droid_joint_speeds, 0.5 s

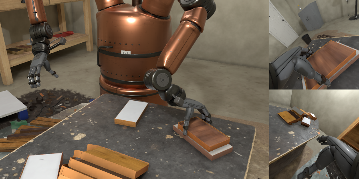R joints 19 66 6 102 -41 -26 11, 531 -87 120, 1 40 -92, 97 22 11, 81, tips 13 -24 96, 17 102 96, 3 103 97, -10 103 94. L joints 46 86 32 66 72 -85 2, 439 471 32, 14 32 -94, 79 -60 -8, 80, tips 14 15 101, 18 -78 105, 3 -76 106, -10 -76 103. Torso joints 13. Camera 1155 608 490, -80 -42 -42, -46 89 0

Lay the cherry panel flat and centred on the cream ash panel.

[0.00, 0.00, 0.00, 0.00, 0.00, 0.00, 0.00, 0.00, 0.000, 0.000, 0.000, 0.000, 0.000, 0.000, 0.000, 0.000, 0.000, 0.000, 0.000, 0.000, 0.00, 0.00, 0.00, -0.01, 0.00, 0.00, 0.00, 0.00, -0.001, 0.048, -0.026, 0.001, -0.065, -0.018, 0.000, -0.064, -0.013, 0.000, -0.053, -0.012, 0.000]
